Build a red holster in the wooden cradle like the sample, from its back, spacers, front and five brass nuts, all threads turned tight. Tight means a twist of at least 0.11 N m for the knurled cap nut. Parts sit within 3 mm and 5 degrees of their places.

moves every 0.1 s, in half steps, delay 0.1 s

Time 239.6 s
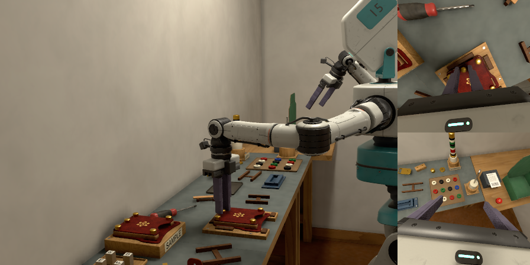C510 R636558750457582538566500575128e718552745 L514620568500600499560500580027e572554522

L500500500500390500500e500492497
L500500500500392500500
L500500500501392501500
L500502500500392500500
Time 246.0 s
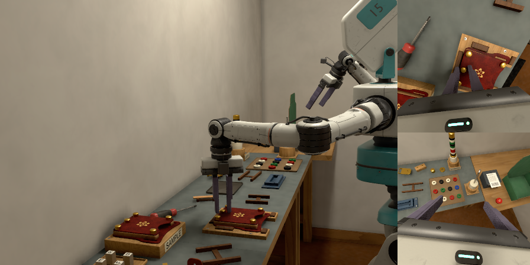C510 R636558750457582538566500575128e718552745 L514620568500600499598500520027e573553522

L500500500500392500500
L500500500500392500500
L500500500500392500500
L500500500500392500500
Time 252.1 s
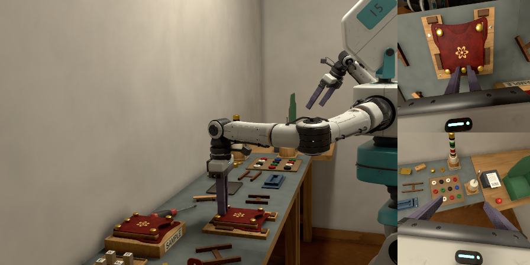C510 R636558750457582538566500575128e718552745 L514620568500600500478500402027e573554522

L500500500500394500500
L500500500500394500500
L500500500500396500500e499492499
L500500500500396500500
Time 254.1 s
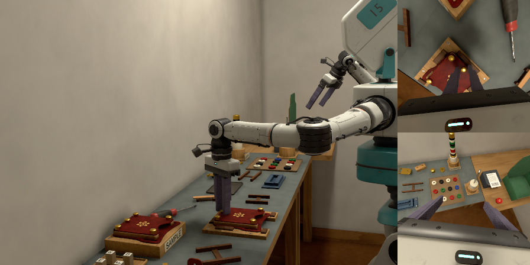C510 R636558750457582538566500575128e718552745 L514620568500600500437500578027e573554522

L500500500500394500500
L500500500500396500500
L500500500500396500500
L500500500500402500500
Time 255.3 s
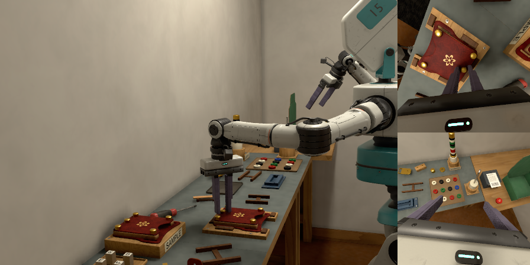C510 R636558750457582538566500575128e718552745 L514620568500600499404500471025e573554522

L500500500500600500500
L500500500500602500500
L500500500500602500500
L500500500500604500500
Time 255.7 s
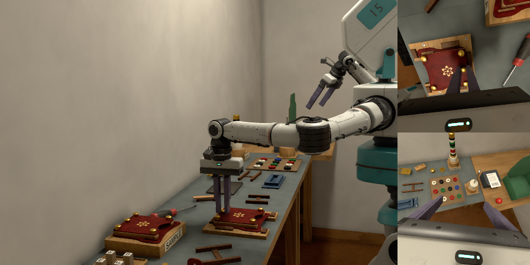C510 R636558750457582538566500575128e718552745 L514620568500600500410500544017e572553522

L500500500500604500500
L500500500500604500500
L500500500500604500500
L500500500500604500500
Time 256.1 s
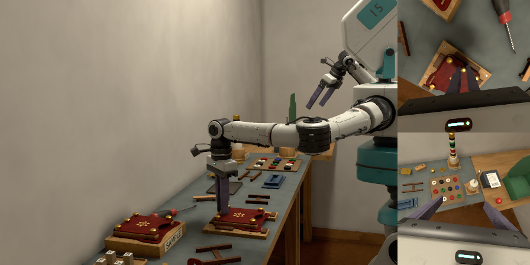C510 R636558750457582538566500575128e718552745 L514620568500600500469500595017e572553522

L500500500500602500500
L500500500500602500500
L500500500500604500500
L500500500500604500500
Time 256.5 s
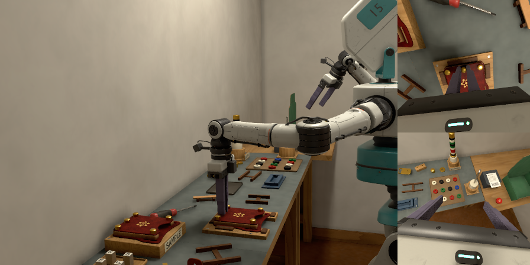C510 R636558750457582538566500575128e718552745 L514620568500600500546500589017e572553522

L500500500500604500500
L500500500500604500500
L500500500500604500500
L500500500500604500500
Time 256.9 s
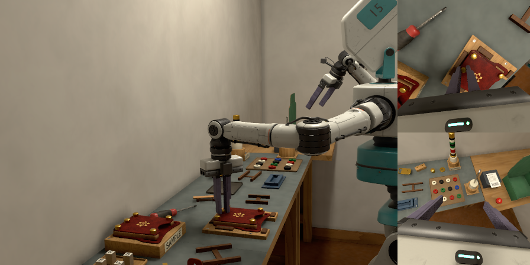C510 R636558750457582538566500575128e718552745 L514620568500600500596500529017e572554522

L500500500500604500500
L501500501500598500500
L503500500500562500500
L501500499500522500500
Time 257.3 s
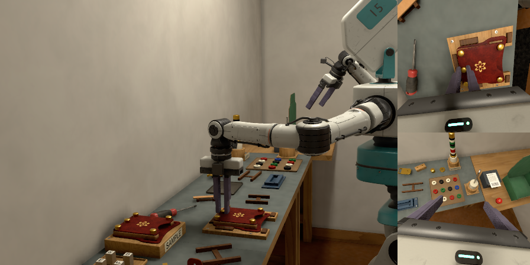C510 R636558750457582538566500575128e718552745 L514620568499600500591500458017e573554522

hold
hold
L503500500500544500500
L503500500500588500500
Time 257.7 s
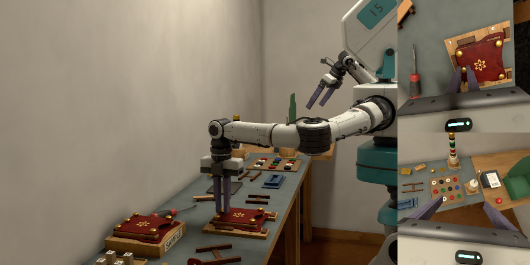C510 R636558750457582538566500575128e718552745 L514620568499600500587501451017e573554521

L503500500499602499500
L501500499499596499500e496494502
L501500499499562499500
hold
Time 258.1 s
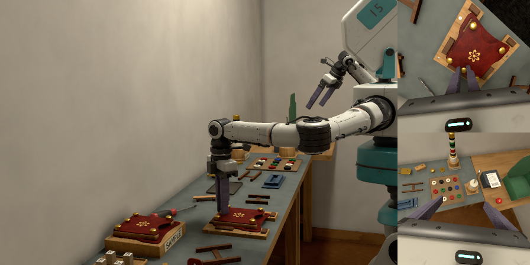C510 R636558750457582538566500575128e718552745 L514620568500600500535500406017e573553521

L501500499500504500500
hold
hold
L501500499500500500513
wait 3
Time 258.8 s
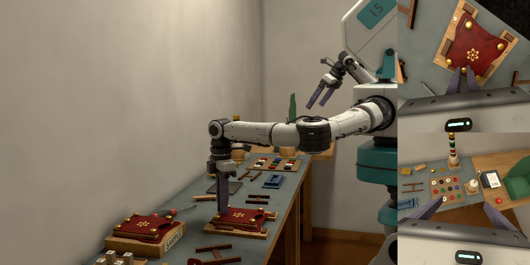C510 R636558750457582538566500575128e718552745 L514620568500600500531500405017e573553521

hold
hold
L499496501500496500500
L499474501500478500500
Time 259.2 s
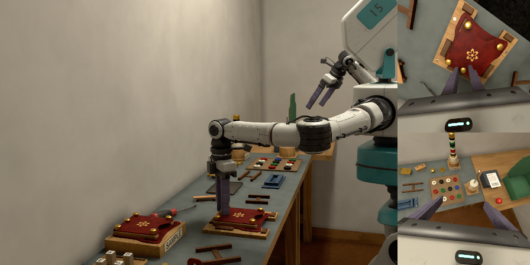C510 R636558750457582538566500575128e718552745 L514621568500600500531500405030e573553521

L500452500500458500500
L501438501500446500500
L503434506501440501500
L508434521504436504500
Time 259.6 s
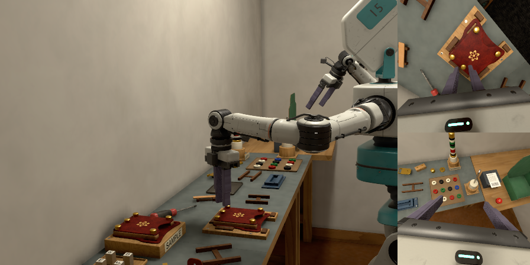C510 R636558750457582538566500575128e718552745 L514611568499600500556500417030e572552522

L514438541509432508500
L523456563517426514500
L530472577523420516500
L533484585527418515500
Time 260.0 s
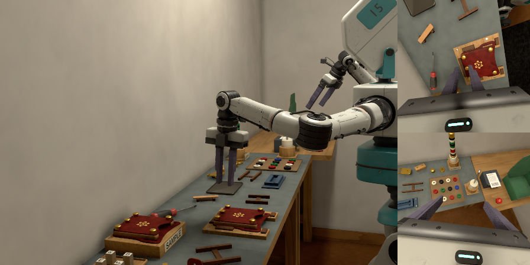C510 R636558750457582538566500575128e718552745 L517598577491599506590510457030e573550521

L531490589533420512500
L530492585536424509500
L530492580537430507500
L528492573536436506500
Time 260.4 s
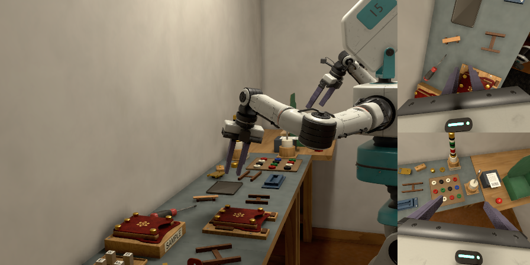C510 R636558750457582538566500575128e718552745 L525595596474595518595523519030e575549519

L525492567535442503500
L523494563535448500500
L522494556533454500500
L520494552530460500500
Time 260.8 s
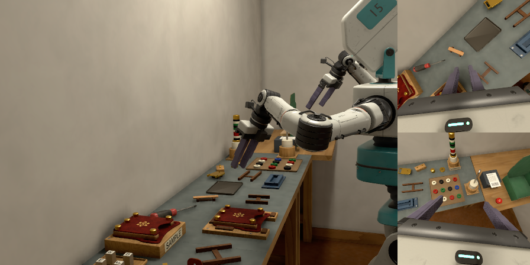C510 R636558750457582538566500575128e718552745 L530594612460588527575514564030e572551522

L517496543528466499500
L511498524517480499500
hold
hold
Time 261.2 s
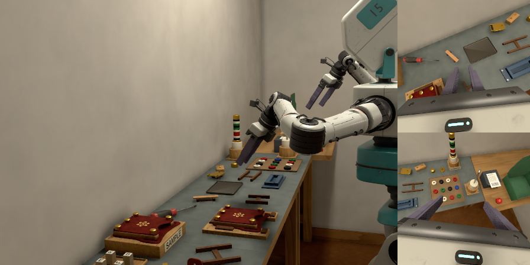C510 R636558750457582538566500575128e718552745 L534593620453582533557501582030e569554525

hold
hold
hold
hold
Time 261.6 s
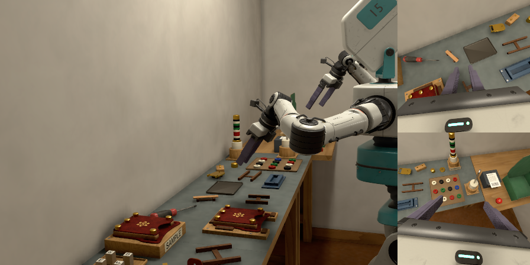C510 R636558750457582538566500575128e718552745 L534593620453582533557501582030e570554525

hold
hold
hold
hold
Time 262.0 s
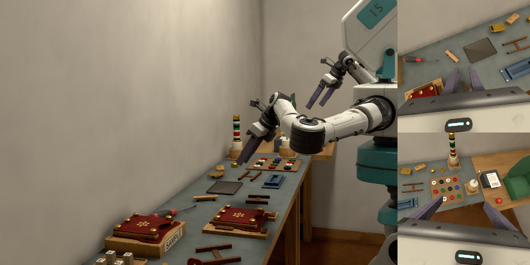C510 R636558750457582538566500575128e718552745 L534593620453582533557501582030e570554525

done
